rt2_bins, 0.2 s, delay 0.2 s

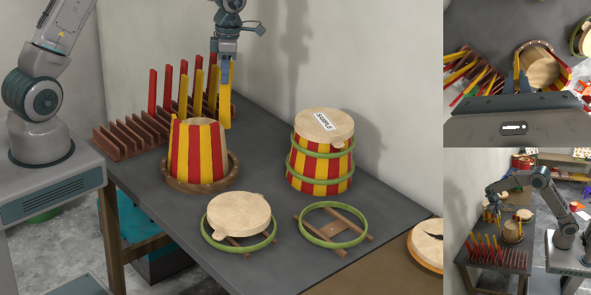R 565 -108 239, -11 -4 -99, -60 -80 10, 10. Camera -479 -1368 1071, 53 65 -54, 78 -63 1

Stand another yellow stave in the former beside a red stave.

0 111 92 128 127 127 181 255
